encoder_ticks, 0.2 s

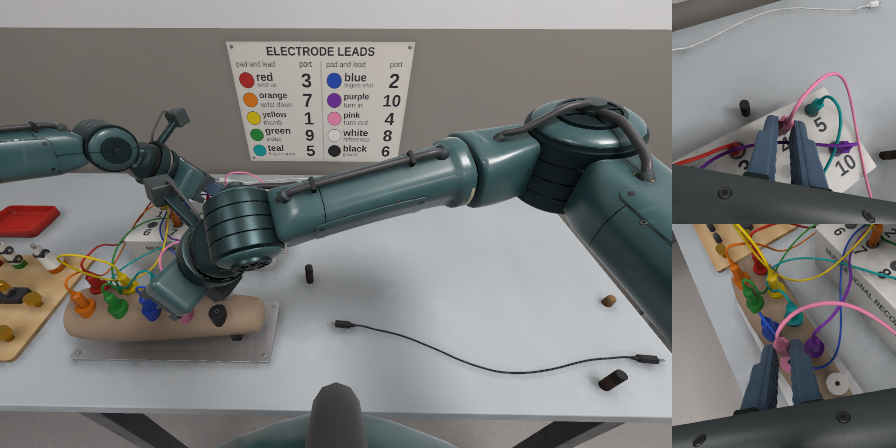R joints 94 1 -97 105 61 -48 49, 358 217 152, 24 65 -72, 94 -35 -1, 13. L joints 105 54 -117 94 103 -32 -7, 591 218 137, 51 -44 -74, -65 -76 0, 13. Torso joints 329. Base. Head 0 42. Camera 113 0 484, 74 0 -67, 0 -100 0
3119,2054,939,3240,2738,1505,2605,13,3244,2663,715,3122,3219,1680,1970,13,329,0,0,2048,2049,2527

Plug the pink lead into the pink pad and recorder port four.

3120,2054,940,3245,2736,1502,2609,0,3244,2663,715,3122,3219,1680,1970,0,329,0,0,2048,2048,2527
